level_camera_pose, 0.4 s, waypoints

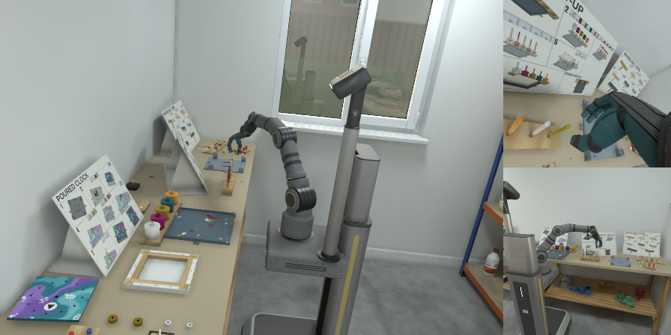R -30 637 1979, 1 100 0, -80 1 59, 33, tips 13 16 105, 18 62 105, 4 62 105. Base. Camera 1625, 3 34 94, 100 -9 0
R492659745501600500420501559033t500500500i500500500m500500500 B500500500

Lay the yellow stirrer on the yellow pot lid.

R492662745500600500420500559033i500501500
